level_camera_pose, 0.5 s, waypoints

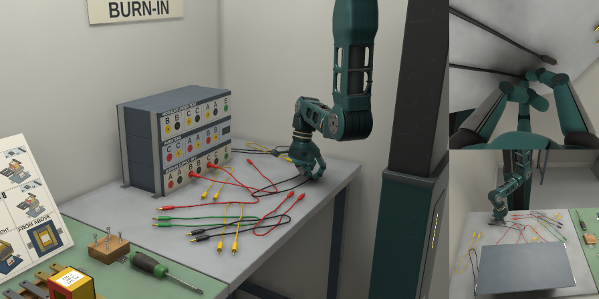R 279 578 1355, 32 89 32, 64 -45 62, 19, tips 0 30 107, 11 6 150, -10 6 149. Base. Camera 1441, 0 34 94, 100 1 0
R570645589532589532564455562019t500500500i500500500m500500500 B500500500

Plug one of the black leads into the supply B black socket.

R565638585540581542559442556019t500500499i479488484m521488484
